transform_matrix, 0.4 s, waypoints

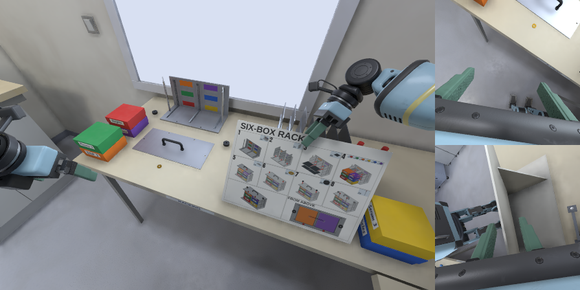R 532 -261 246, -28 55 -78, 81 -30 -51, 40. L 389 349 268, 38 0 -93, -1 -100 0, 110. Base. Head 0 44. Camera 152 0 595, 72 0 -69, 0 -100 0
right matrix: 0.516 0.809 -0.283 0.532 0.777 -0.302 0.553 -0.261 0.362 -0.505 -0.784 0.246; gripper: 0.040
left matrix: 0.926 -0.006 0.376 0.389 -0.008 -1.000 0.002 0.349 0.376 -0.005 -0.926 0.268; gripper: 0.110
base: 0.000 0.000 0.000
head: -0.001 0.768

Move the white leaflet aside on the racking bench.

right matrix: 0.510 0.807 -0.297 0.532 0.783 -0.294 0.548 -0.261 0.355 -0.512 -0.782 0.246; gripper: 0.029
left matrix: 0.928 -0.002 0.372 0.389 -0.004 -1.000 0.005 0.349 0.372 -0.006 -0.928 0.268
head: -0.003 0.768
